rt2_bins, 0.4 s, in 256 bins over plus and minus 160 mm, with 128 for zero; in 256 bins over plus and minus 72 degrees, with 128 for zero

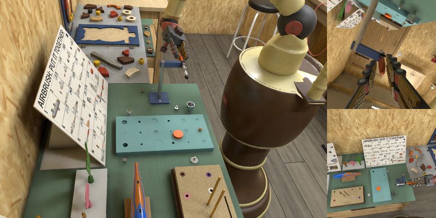R 438 -14 172, -5 100 0, -87 -4 -49, 23. Base. Camera 634 854 713, -13 -72 -68, -99 9 10

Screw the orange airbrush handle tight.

0 128 128 128 130 66 127 211 128 128 128
